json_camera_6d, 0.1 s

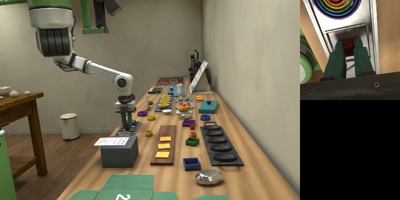R -114 130 1218, 6 98 19, 99 -3 -16, 18. Base. Camera 386, -6 -98 -20
{"arm": {"position": [-0.114, 0.130, 1.218], "rotation": [0.152, -0.201, 0.968, 0.986, -0.033, -0.162], "gripper": 0.018}, "base": [0.000, 0.000, 0.000]}

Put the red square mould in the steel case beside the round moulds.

{"arm": {"position": [-0.114, 0.130, 1.218], "rotation": [0.151, -0.202, 0.968, 0.986, -0.033, -0.161], "gripper": 0.033}, "base": [0.000, 0.000, 0.000]}
